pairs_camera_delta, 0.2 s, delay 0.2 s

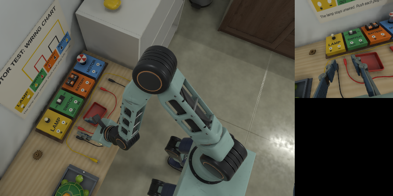R -267 127 1066, -70 -5 71, 41 -84 35, 53. Base. Camera 1140, 5 -36 -93

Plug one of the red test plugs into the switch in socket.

position x=+0 y=+2 z=+5 | base forward=+0 left=+0 turn_left=+0.0
